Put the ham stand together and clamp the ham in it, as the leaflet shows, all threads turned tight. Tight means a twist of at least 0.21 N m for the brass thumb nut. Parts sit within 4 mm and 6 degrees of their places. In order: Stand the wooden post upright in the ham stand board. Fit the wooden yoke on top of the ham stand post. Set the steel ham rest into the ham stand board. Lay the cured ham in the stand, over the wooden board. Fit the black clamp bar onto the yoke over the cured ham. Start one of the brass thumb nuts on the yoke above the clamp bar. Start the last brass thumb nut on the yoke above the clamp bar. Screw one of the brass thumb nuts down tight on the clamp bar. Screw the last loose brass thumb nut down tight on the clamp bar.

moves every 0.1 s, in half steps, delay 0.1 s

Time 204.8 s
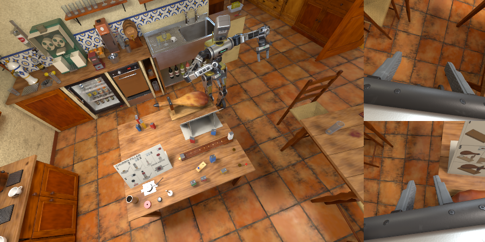C556 R567775524532587462424500435036e488760543 L671763592520587455409499458086e686739683

R498500501500500500500 B493499572
B494499566
L499500498 B495500559
B496500550
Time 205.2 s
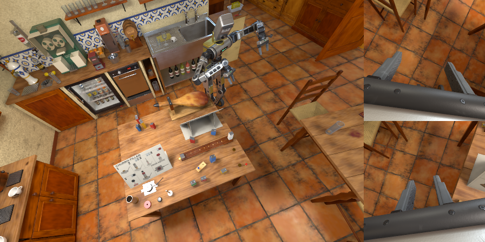C556 R588775530539587469437500422036e504760534 L678763615528587459419499442086e678739704

B497500541
B497500530
R497500497 L499500498 B498500518
L499500498
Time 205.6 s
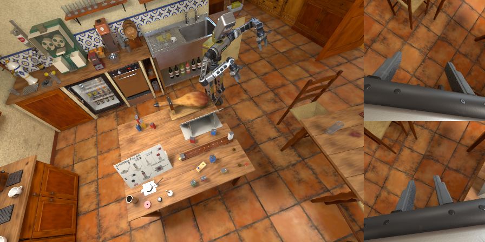C556 R603775536543587474448500414036e519760529 L681763632533587463427499432086e668739721

B504500499
L501500497 B509500494
B515500491
B521500488
